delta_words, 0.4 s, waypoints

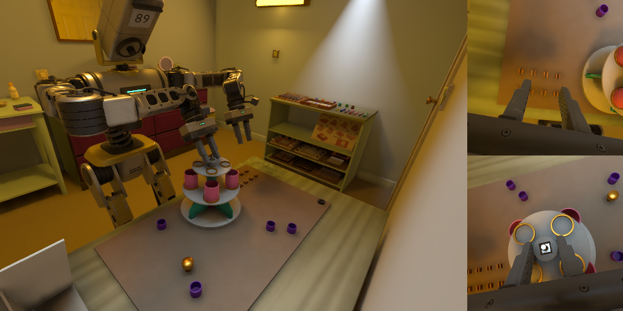R -51 336 632, 44 82 -38, -65 0 -76, 33. L 64 354 835, 29 91 -30, -72 0 -69, 40. Base. Camera 547, 3 46 89, 100 -6 0

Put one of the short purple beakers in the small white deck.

R up 1 tipaway 0 open 15 B500500500
